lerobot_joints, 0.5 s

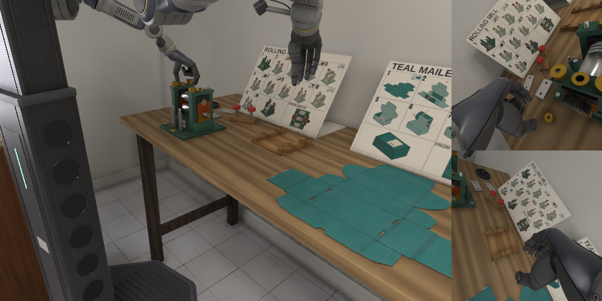R joints 106 99 -91 115 107 -49 -16, 375 -373 247, 0 0 -100, 94 35 0, 44, tips 15 17 124, 22 76 126, 4 76 126, -13 76 121, -27 78 109. L joints 47 98 -118 91 106 -25 -11, 530 163 132, 0 0 -100, -71 71 0, 35, tips 15 -22 124, 24 -72 125, 6 -72 126, -10 -40 66, -21 -39 60. Torso joints 592. Base. Camera -405 -717 411, 74 54 -41, 59 -81 0
{"right_j1.pos": 106.1, "right_j2.pos": 99.1, "right_j3.pos": -90.7, "right_j4.pos": 114.8, "right_j5.pos": 107.4, "right_j6.pos": -49.4, "right_j7.pos": -16.0, "right_grip.pos": 45, "right_thumb_x.pos": 15.0, "right_thumb_y.pos": 17.5, "right_thumb_z.pos": 124.2, "right_index_x.pos": 21.5, "right_index_y.pos": 76.0, "right_index_z.pos": 125.7, "right_middle_x.pos": 4.1, "right_middle_y.pos": 76.1, "right_middle_z.pos": 125.7, "right_ring_x.pos": -12.7, "right_ring_y.pos": 76.3, "right_ring_z.pos": 121.2, "right_little_x.pos": -27.4, "right_little_y.pos": 78.3, "right_little_z.pos": 109.0, "left_j1.pos": 47.1, "left_j2.pos": 97.7, "left_j3.pos": -118.0, "left_j4.pos": 90.9, "left_j5.pos": 105.7, "left_j6.pos": -25.4, "left_j7.pos": -11.0, "left_grip.pos": 36, "left_thumb_x.pos": 14.8, "left_thumb_y.pos": -21.8, "left_thumb_z.pos": 124.5, "left_index_x.pos": 24.0, "left_index_y.pos": -71.8, "left_index_z.pos": 125.5, "left_middle_x.pos": 6.5, "left_middle_y.pos": -71.8, "left_middle_z.pos": 125.7, "left_ring_x.pos": -10.1, "left_ring_y.pos": -40.4, "left_ring_z.pos": 65.9, "left_little_x.pos": -21.4, "left_little_y.pos": -39.2, "left_little_z.pos": 59.6, "t1.pos": 592.4, "forward.pos": 0.0, "left.pos": 0.0, "turn_left.pos": 0.0}

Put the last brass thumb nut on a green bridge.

{"right_j1.pos": 106.2, "right_j2.pos": 99.1, "right_j3.pos": -90.6, "right_j4.pos": 114.8, "right_j5.pos": 107.5, "right_j6.pos": -49.5, "right_j7.pos": -16.1, "right_grip.pos": 45, "right_thumb_x.pos": 15.2, "right_thumb_y.pos": 17.3, "right_thumb_z.pos": 124.2, "right_index_x.pos": 21.5, "right_index_y.pos": 76.7, "right_index_z.pos": 125.6, "right_middle_x.pos": 4.2, "right_middle_y.pos": 76.2, "right_middle_z.pos": 125.7, "right_ring_x.pos": -12.6, "right_ring_y.pos": 76.3, "right_ring_z.pos": 121.2, "right_little_x.pos": -27.4, "right_little_y.pos": 78.4, "right_little_z.pos": 109.0, "left_j1.pos": 43.4, "left_j2.pos": 88.5, "left_j3.pos": -125.8, "left_j4.pos": 84.4, "left_j5.pos": 100.4, "left_j6.pos": -17.5, "left_j7.pos": -11.0, "left_grip.pos": 36, "left_thumb_x.pos": 14.9, "left_thumb_y.pos": -21.7, "left_thumb_z.pos": 124.5, "left_index_x.pos": 24.0, "left_index_y.pos": -71.3, "left_index_z.pos": 125.4, "left_middle_x.pos": 6.4, "left_middle_y.pos": -71.9, "left_middle_z.pos": 125.7, "left_ring_x.pos": -10.1, "left_ring_y.pos": -40.6, "left_ring_z.pos": 66.1, "left_little_x.pos": -21.1, "left_little_y.pos": -39.3, "left_little_z.pos": 59.6, "t1.pos": 592.4, "forward.pos": 0.0, "left.pos": 0.0, "turn_left.pos": 0.0}
